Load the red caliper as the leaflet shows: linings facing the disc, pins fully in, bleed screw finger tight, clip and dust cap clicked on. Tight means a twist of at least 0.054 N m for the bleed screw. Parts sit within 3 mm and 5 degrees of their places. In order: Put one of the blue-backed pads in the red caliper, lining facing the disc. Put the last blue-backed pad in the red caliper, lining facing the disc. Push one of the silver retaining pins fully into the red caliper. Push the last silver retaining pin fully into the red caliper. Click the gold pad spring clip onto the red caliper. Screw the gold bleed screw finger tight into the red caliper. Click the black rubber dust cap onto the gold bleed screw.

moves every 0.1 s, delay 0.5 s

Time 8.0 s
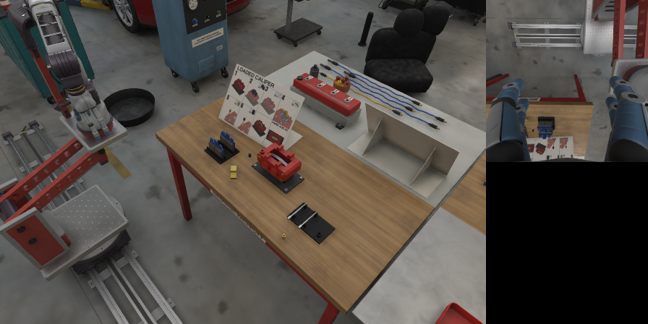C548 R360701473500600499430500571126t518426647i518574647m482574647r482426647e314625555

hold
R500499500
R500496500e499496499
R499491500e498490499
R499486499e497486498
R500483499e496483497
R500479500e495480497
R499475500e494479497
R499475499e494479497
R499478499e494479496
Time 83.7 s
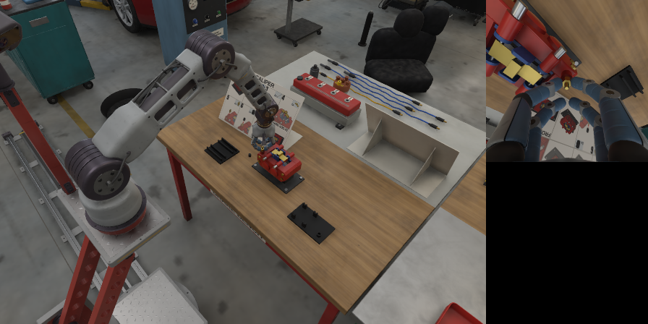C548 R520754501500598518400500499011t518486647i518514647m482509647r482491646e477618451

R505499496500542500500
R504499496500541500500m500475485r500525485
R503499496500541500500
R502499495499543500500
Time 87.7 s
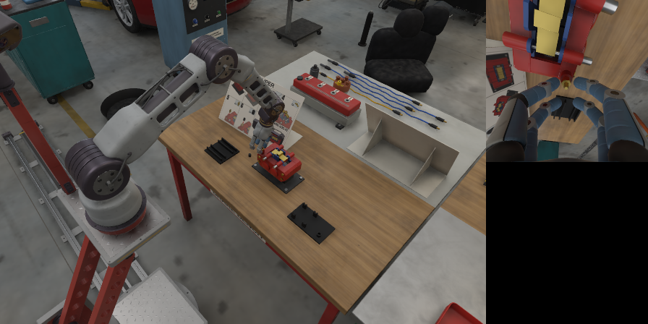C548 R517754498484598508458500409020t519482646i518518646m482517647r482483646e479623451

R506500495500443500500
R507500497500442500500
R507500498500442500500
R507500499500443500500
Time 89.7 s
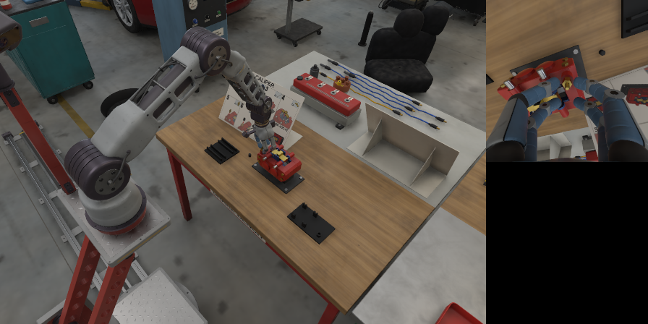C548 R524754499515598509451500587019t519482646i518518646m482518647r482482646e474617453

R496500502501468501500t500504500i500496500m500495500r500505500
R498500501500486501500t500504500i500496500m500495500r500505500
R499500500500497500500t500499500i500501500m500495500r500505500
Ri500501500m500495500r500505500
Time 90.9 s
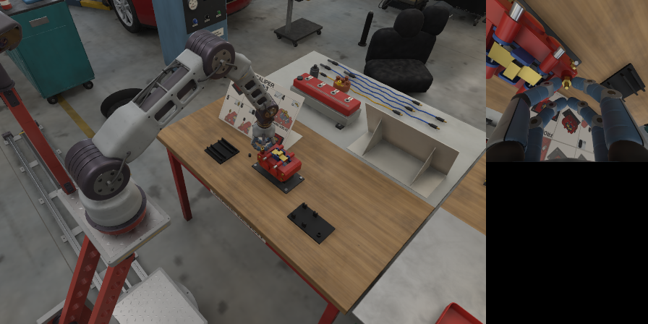C548 R521754501501598518400500507013t519486646i518514646m482507647r482493647e477618451

R503499495500541499500
R502499495500543500500i500473486r500527484
R502499494500545500500
R501499494499547500500
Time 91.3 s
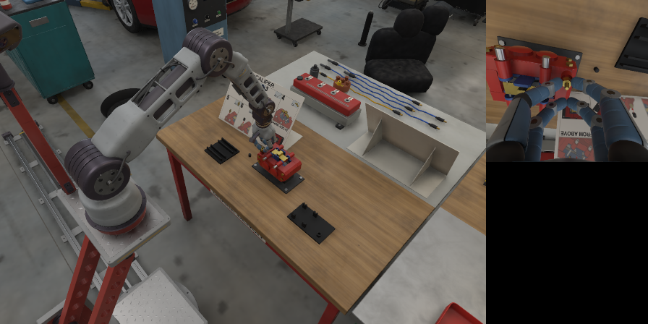C548 R523754500511598514423500563009t518487646i518513646m482505646r482493646e475618452

R499499493500551500500
R498500493500555500500
R496499494500557500500
R495499494500558500500
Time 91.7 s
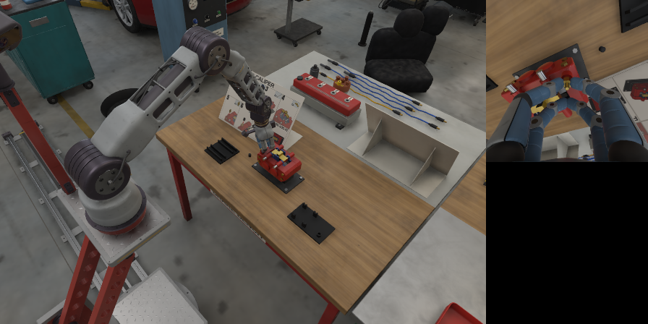C548 R525754498517598505473499596007t518489646i518512646m482505646r482495646e473618454

R494499495500558501500
R493499497500558501500
R493499499499558500500
R493499500499558500500
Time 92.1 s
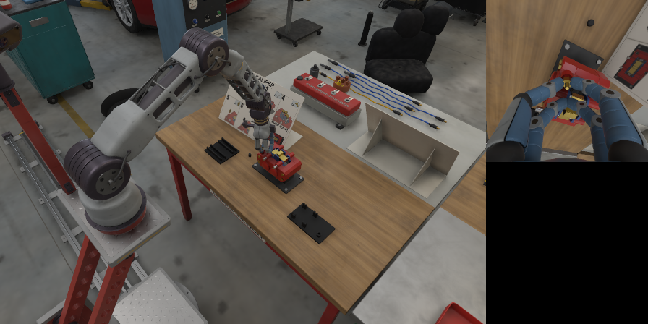C548 R524754495516598492546499589007t518489645i518512646m482505646r482495646e472620456

R493500501500558500500
R493499503501558500500
R494499504501558500500
R495499506500558501500
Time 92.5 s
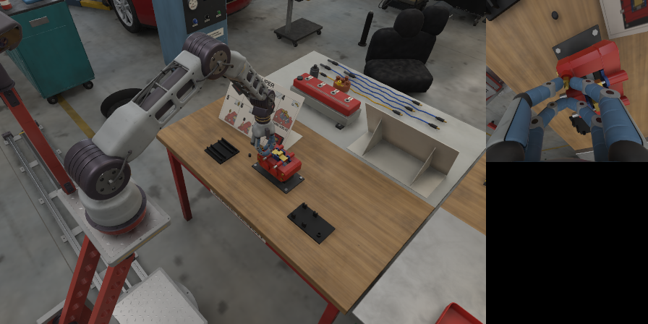C548 R521754492505598483597499523007t518489646i518512646m482505646r482495646e474624457

R497499507500558501500
R498499507500558500500
R500499507500558500500
R501499507500558500500t500514493i499480490m500479488r500521488
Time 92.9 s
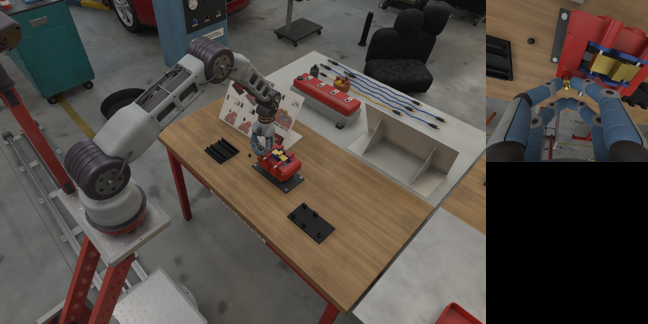C548 R518754493491598485581499442007t518488646i518511646m482505646r482495646e476626456

R503499507500558500500t500505498i500493497m500492497r500507497
R504499506500554500500t500499500i500500501m500501500r500499500
R503499503500534500500i500501500
Rt500499500
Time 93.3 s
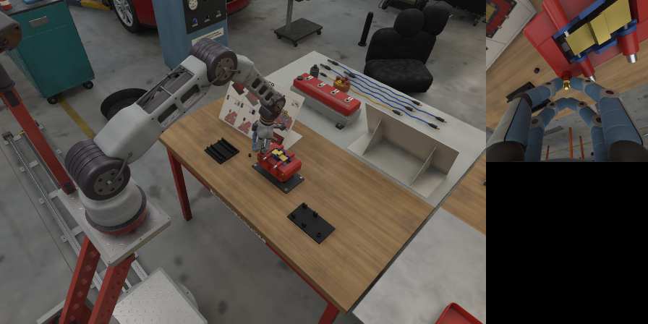C548 R516754496482598498509499400007t518488646i518511646m482505646r482495646e478625453

Ri500500499m500500499r500500499
Rt500497499i500502499m500502499r500498499
Rt500494500i500505500m500507500r500493500
Ri500506500m500510501r500491501
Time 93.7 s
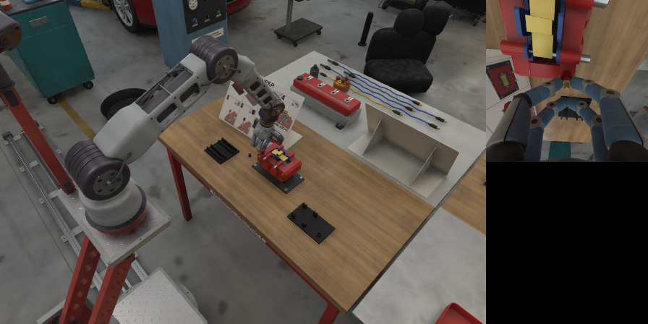C548 R517754500486598512432499427009t518487646i518513646m482506646r482493646e479622451

R500500500500496500500t500498501i500503501m500509501r500492501
R498500498500477500500
R496501495500455500500t500502500i500499500
R496501493500444500500t500501500i500499500r500499500
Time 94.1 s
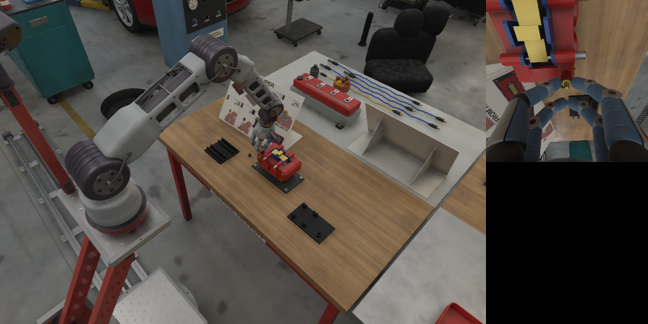C548 R518754500488598513425500434014t518484646i518515646m482508645r482492645e479621451

R498500493500443500500
R500499493501443500500
R501500493501443500500
R502500493500443500500
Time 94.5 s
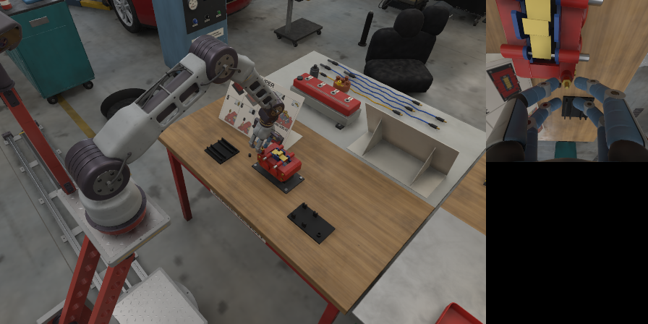C548 R517754499485598510442500418022t518481647i518519647m482517646r482483646e479622451

R503500494500442500500
R506500495500442500500
R507500496500443500500
R507500498500443500500
